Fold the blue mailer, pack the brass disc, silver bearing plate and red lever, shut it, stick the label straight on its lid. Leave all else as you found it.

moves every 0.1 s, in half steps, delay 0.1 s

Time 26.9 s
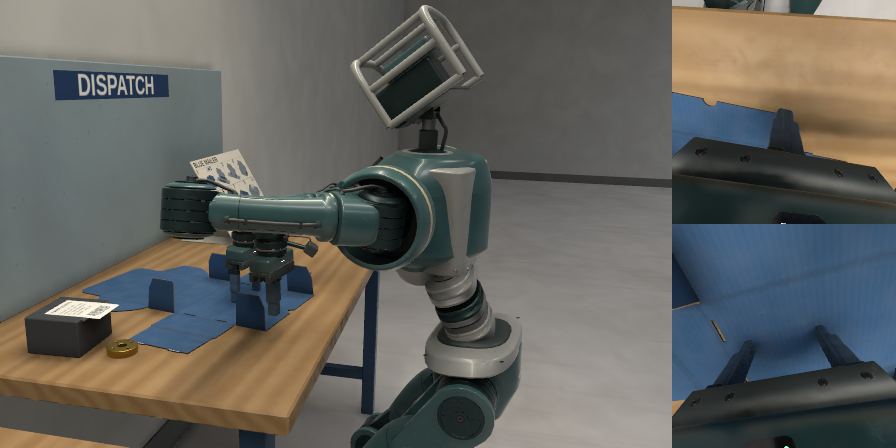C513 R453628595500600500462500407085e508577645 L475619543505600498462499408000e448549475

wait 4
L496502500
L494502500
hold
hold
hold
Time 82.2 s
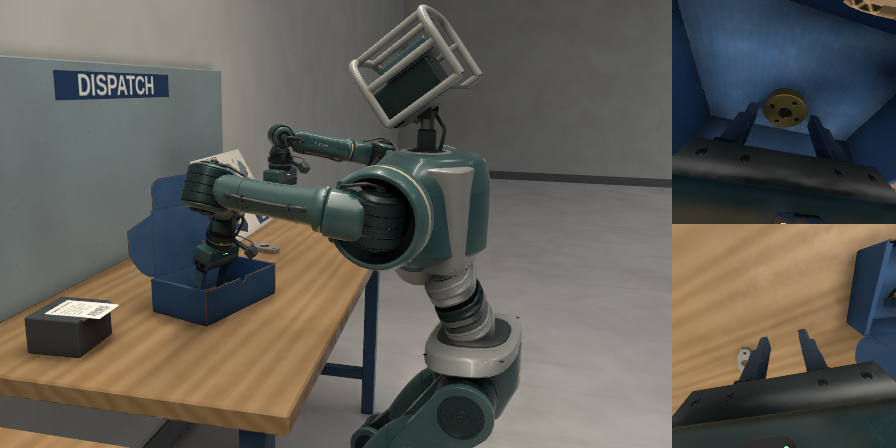C513 R467590652500600500461500408040e538549673 L430622591477597512451500413071e448544513

L509420488e505450481
L512426479
L516440455499500497500
L519454428498500495500
L523464413496500494500
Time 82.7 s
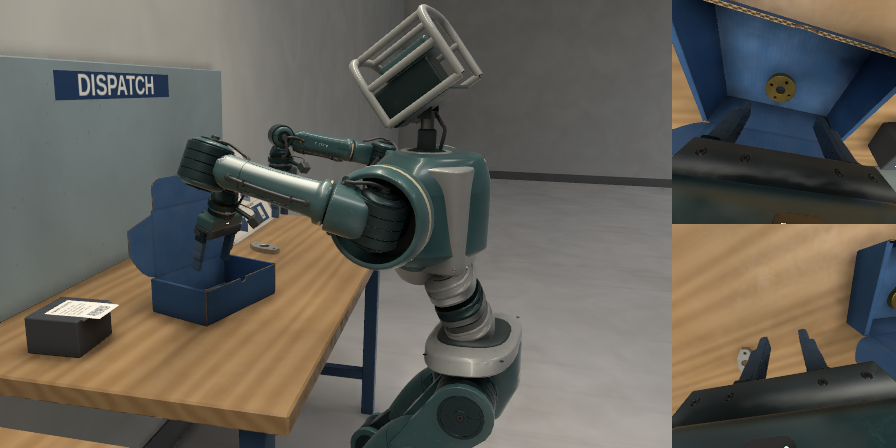C513 R467590652500600500461500408040e538549673 L433603583478597512451500413088e449533501

L526468407496500494500
L526470405496500494500
L525470409496500494500
L520476426496500494500
L516484448e516492453
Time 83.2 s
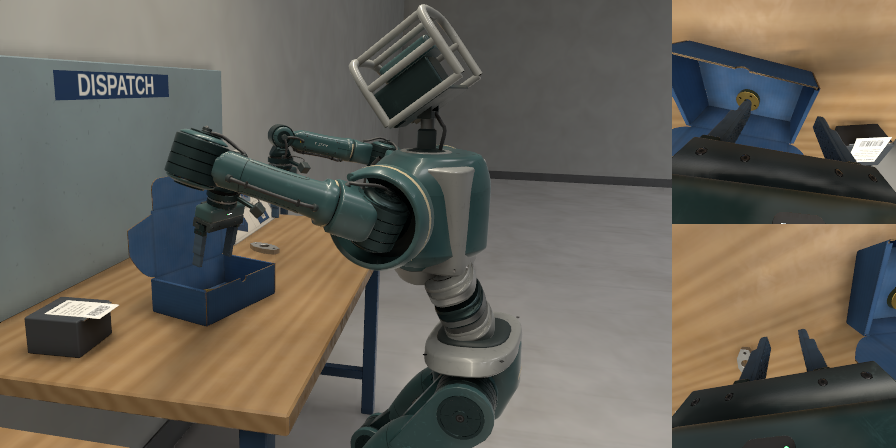C513 R467590652500600500461500408040e538549673 L440594559483598510451500413088e452529478

L508492473497500497500e509492476
hold
hold
L500502500
hold
